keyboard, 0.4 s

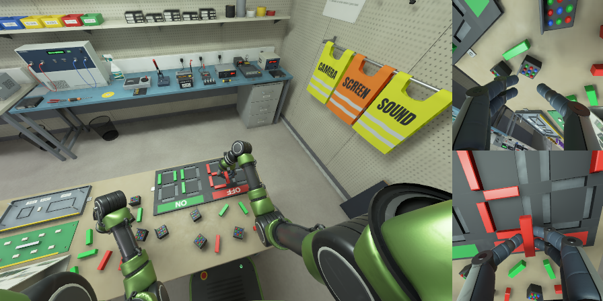R 4 756 446, 0 100 -1, 98 1 21, 13, tips 0 -15 145, 12 15 147, -12 16 146. L -492 742 212, -27 90 33, -39 21 -90, 30, tips 0 24 146, 12 -23 147, -12 -23 147. Base. Camera 1626, 0 76 65, 100 0 0

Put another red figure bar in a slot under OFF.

R> d28 f24 w27 q1 x13 L> a17 f8 s50 k15 e24 l4 x1
